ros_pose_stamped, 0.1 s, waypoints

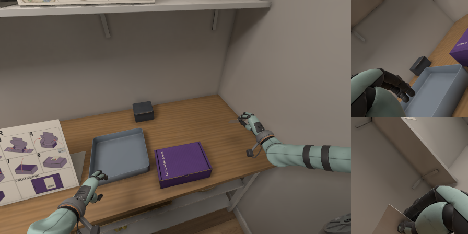R 477 -459 1048, 85 -1 -53, 53 -1 85, 0, tips 13 36 104, 18 46 106, 3 44 105. L 378 141 983, 40 -14 -91, -85 31 -43, 42, tips 13 -12 104, 18 -66 105, 4 -66 105. Base. Head -17 40. Camera 82 -28 1510, 72 -22 -66, -30 -96 0
right_pose: {position: {x: 0.4772, y: -0.4594, z: 1.0483}, orientation: {x: 0.621, y: 0.616, z: 0.341, w: 0.343}}
right_gripper: {position: 0.0000}
right_thumb: {thumb_x: 0.0129, thumb_y: 0.0360, thumb_z: 0.1041}
right_index: {index_x: 0.0175, index_y: 0.0460, index_z: 0.1059}
right_middle: {middle_x: 0.0035, middle_y: 0.0444, middle_z: 0.1049}
left_pose: {position: {x: 0.3784, y: 0.1409, z: 0.9831}, orientation: {x: -0.559, y: 0.800, z: -0.176, w: 0.129}}
left_gripper: {position: 0.0417}
left_thumb: {thumb_x: 0.0129, thumb_y: -0.0121, thumb_z: 0.1043}
left_index: {index_x: 0.0178, index_y: -0.0663, index_z: 0.1055}
left_middle: {middle_x: 0.0036, middle_y: -0.0665, middle_z: 0.1054}
base: {forward: 0.0000, left: 0.0000, turn_left: 0.000}
head: {pan: -0.300, tilt: 0.701}

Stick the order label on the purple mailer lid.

right_pose: {position: {x: 0.4786, y: -0.4587, z: 1.0480}, orientation: {x: 0.619, y: 0.619, z: 0.341, w: 0.342}}
right_thumb: {thumb_x: 0.0124, thumb_y: 0.0414, thumb_z: 0.1023}
right_index: {index_x: 0.0171, index_y: 0.0427, index_z: 0.1049}
right_middle: {middle_x: 0.0038, middle_y: 0.0417, middle_z: 0.1034}
left_pose: {position: {x: 0.3796, y: 0.1417, z: 0.9825}, orientation: {x: -0.557, y: 0.801, z: -0.178, w: 0.128}}
left_gripper: {position: 0.0421}
left_thumb: {thumb_x: 0.0128, thumb_y: -0.0115, thumb_z: 0.1045}
left_index: {index_x: 0.0178, index_y: -0.0664, index_z: 0.1055}
left_middle: {middle_x: 0.0036, middle_y: -0.0666, middle_z: 0.1054}
base: {forward: -0.0082, left: -0.0058, turn_left: -0.046}
head: {pan: -0.298, tilt: 0.701}
